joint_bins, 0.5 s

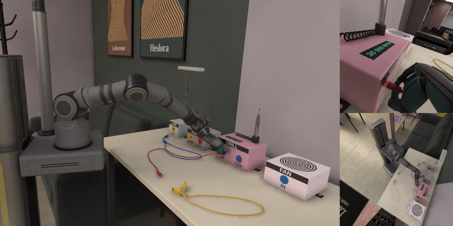R joints 23 67 41 71 78 -50 -39, 691 -57 36, 46 15 -87, 31 -95 0, 2, tips 12 29 89, 15 50 92, 5 38 52. Torso joints 538. Base. Camera 173 -970 460, 27 93 -23, 96 -27 4

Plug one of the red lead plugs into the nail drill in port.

131 122 129 135 129 127 129 44 128 121 129 127 136 128 128 128 132 128 128 128 128
